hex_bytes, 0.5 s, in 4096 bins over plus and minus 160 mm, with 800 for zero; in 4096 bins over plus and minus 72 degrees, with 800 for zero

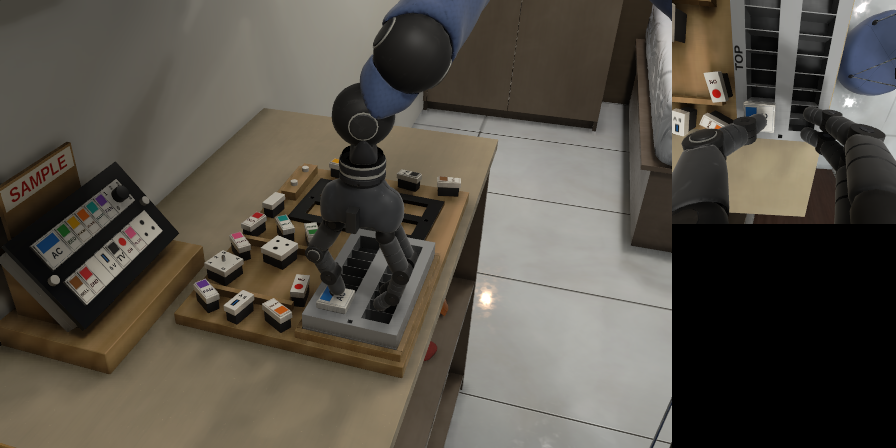R 29 600 776, 0 100 0, 95 0 -31, 47, tips 0 -35 177, 15 35 178, -15 34 178. Base. Camera 697, -1 54 84, 100 1 0

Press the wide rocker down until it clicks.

7FD7DD948800800800AEC8007E77F6800800800800800800800800800
